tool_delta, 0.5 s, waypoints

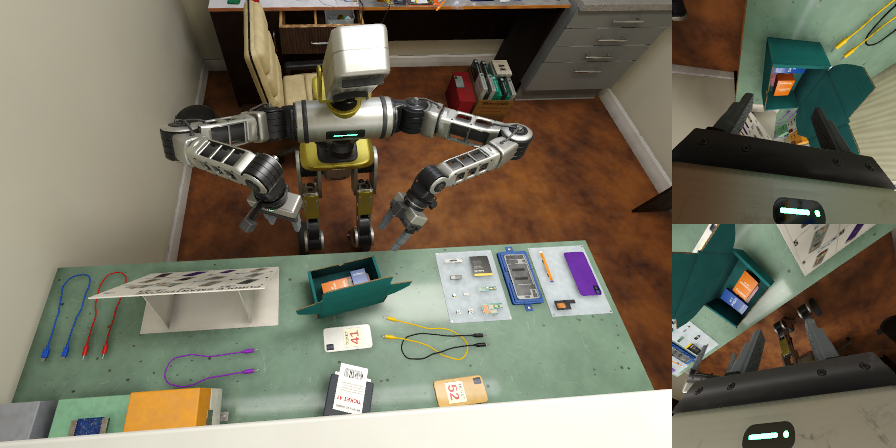R -109 720 378, 9 100 1, -94 8 32, 58. L 179 864 413, -45 78 -42, 28 -32 -90, 82. Base. Camera 1056, 2 89 46, 100 -3 0

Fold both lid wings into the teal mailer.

R588457566503493561492 L523597505523511491490 B500500500
